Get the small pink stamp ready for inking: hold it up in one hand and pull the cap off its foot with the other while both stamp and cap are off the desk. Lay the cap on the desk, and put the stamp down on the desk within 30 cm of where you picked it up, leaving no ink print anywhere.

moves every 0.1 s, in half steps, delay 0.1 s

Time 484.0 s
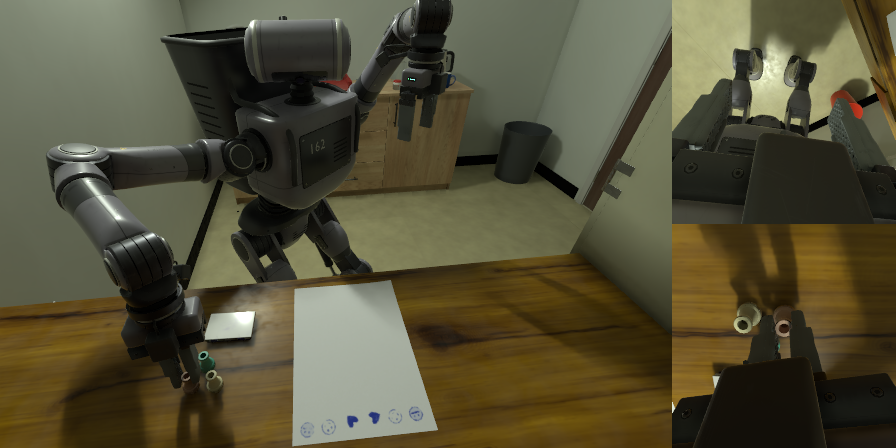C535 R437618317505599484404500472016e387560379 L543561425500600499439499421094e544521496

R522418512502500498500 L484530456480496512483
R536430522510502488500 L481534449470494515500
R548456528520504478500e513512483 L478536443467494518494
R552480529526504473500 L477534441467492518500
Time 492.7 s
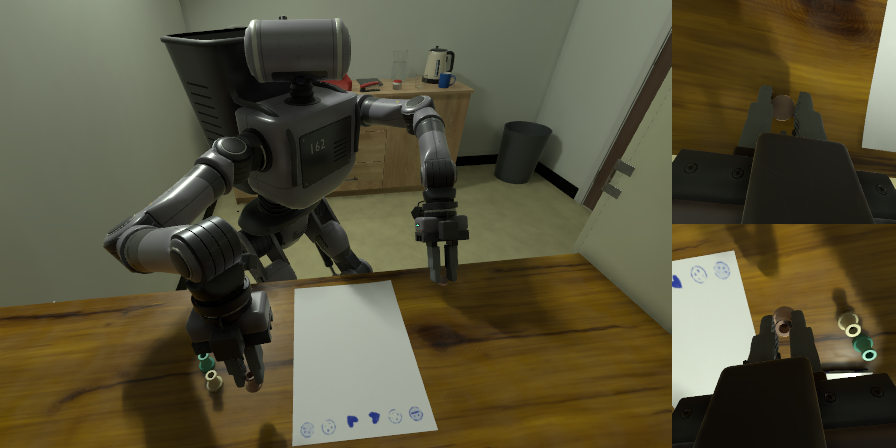C535 R464612312507599486401505488016e411587362 L556620369506583444401500489024e556566471

R498534498 L498516500e502510498
R500526500 L500506500
R500518500 L500502500500500500515
R500510500
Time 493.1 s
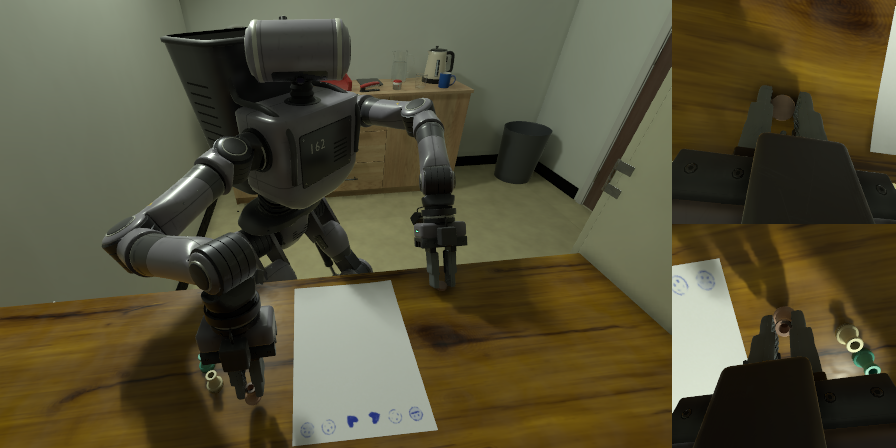C535 R463619311502598482401500488016e410588363 L555623369506583444401500489024e556568471

R500506500
hold
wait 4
R500500500500500500516
hold
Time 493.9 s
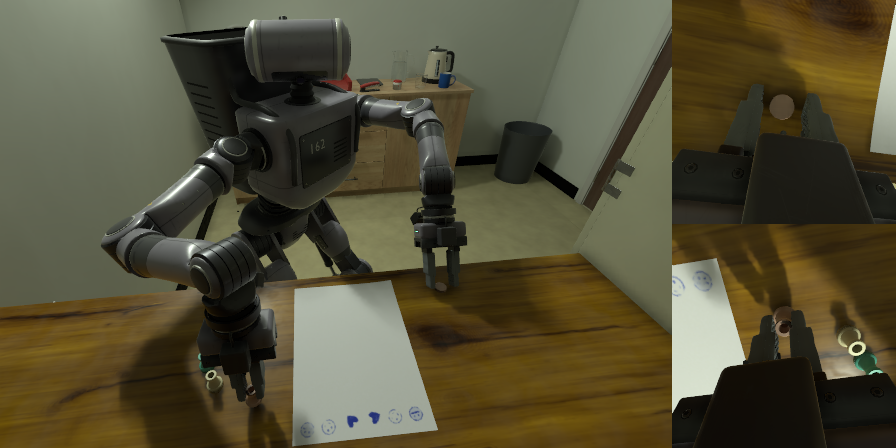C535 R463619311502598482401500488016e409588363 L555623369506583444401500489039e556568470

hold
hold
R500492500 L500492500
R500476502 L500478502
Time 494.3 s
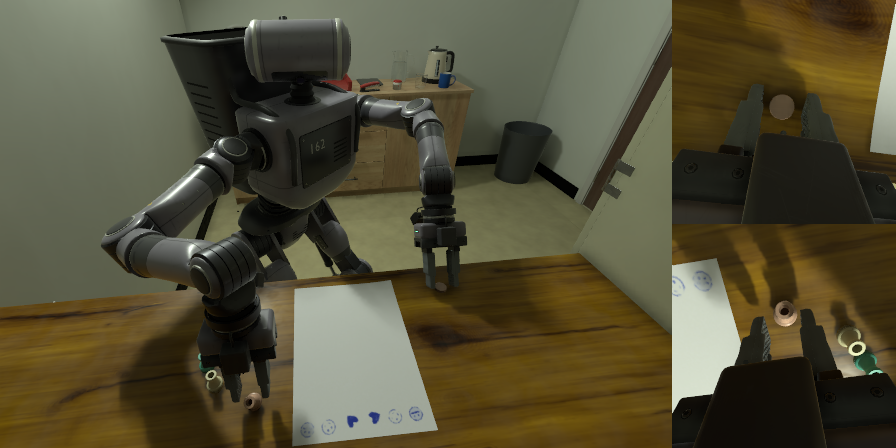C535 R463619311502598482401500488032e409588363 L555623369506583444401500489039e556568470

R497454509 L500454510
R496430521 L498430521
R492422534500502500522 L494422534500500500518
R489434543 L494434544
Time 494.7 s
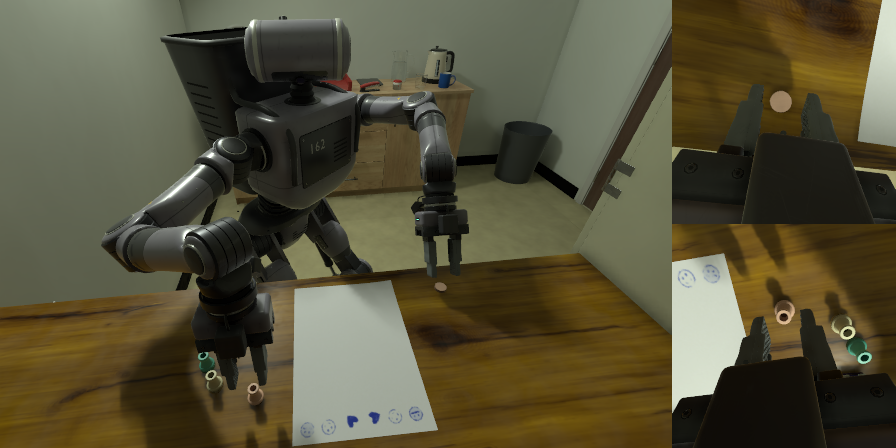C535 R463608314503598483401500488032e411586362 L555612371506582444401500489039e559559475

R489454541500500500540 L493456542500500500536
R493474532500500500540e485486505 L493474532
R497488519500500500526e487488504 L495488519
Re496492501
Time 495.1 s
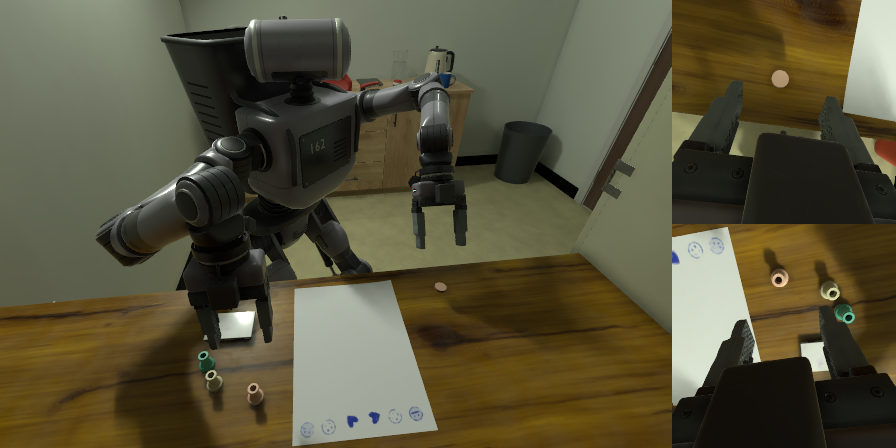C535 R462600321503598482401501489072e409584363 L553603379506582443401500489075e562553480

hold
hold
hold
hold
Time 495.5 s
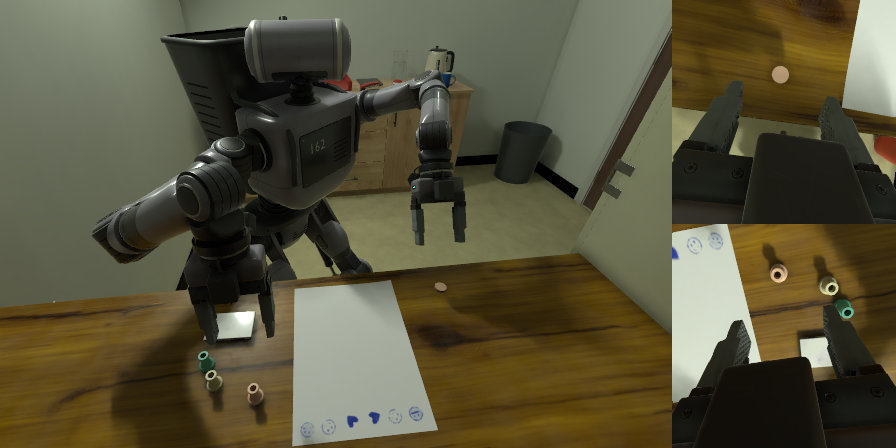C535 R461599322502598482401500489072e408583363 L553603380506582444401500489075e562553481

hold
hold
hold
hold
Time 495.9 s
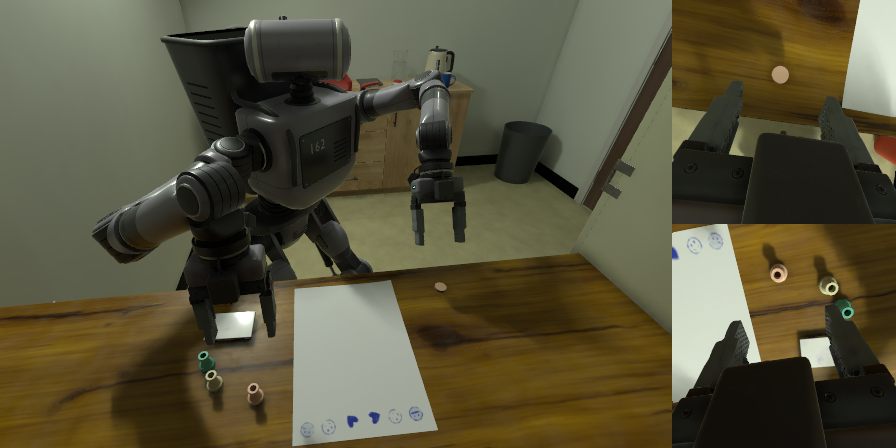C535 R461599322502598482401500489075e408583363 L553603380506582444401500489075e562553481

hold
hold
hold
hold
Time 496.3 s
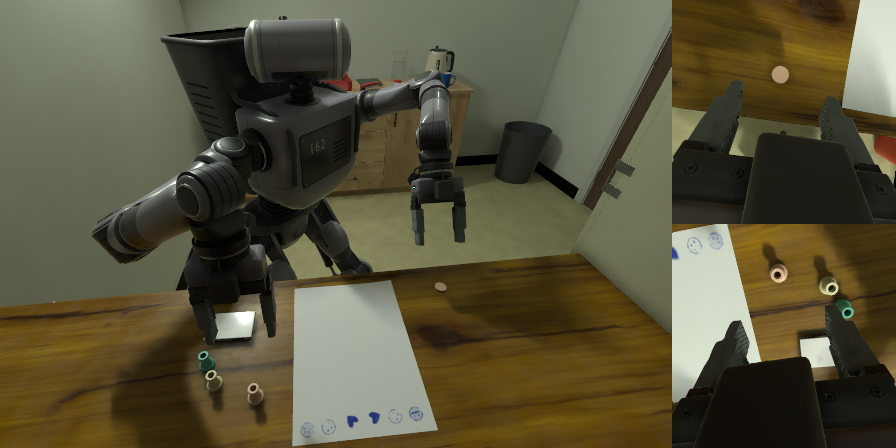C535 R461599322502598482401500489075e408583363 L553603380506582444401500489075e562553481

done
